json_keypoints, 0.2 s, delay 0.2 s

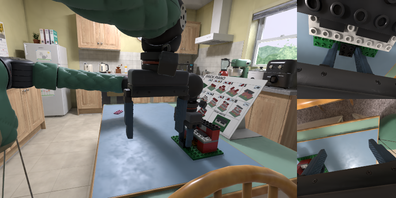R 746 -72 181, 0 0 -100, -91 -42 0, 100. L 846 159 38, 0 0 -100, 44 -90 0, 40. Camera 761 -355 309, -11 97 -22, 99 12 3
{"right": {"points": [746.1, -72.6, 301.4, 800.1, -47.1, 181.4, 691.5, -97.6, 181.5]}, "left": {"points": [845.9, 159.2, 158.4, 858.5, 132.1, 38.5, 832.6, 185.7, 38.4]}}

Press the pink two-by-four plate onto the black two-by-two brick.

{"right": {"points": [746.1, -72.8, 301.2, 800.2, -47.4, 181.2, 691.6, -97.9, 181.3]}, "left": {"points": [818.2, 184.3, 206.3, 829.7, 156.8, 86.3, 806.0, 211.3, 86.3]}}
